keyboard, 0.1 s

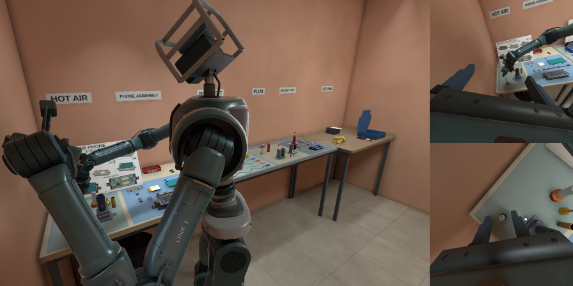R -601 497 762, -45 89 3, 7 0 100, 42. L -387 164 474, -54 25 81, 81 43 40, 110. Base. Camera 637, 0 29 96, 100 0 0

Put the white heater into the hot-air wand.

R> f9 s1
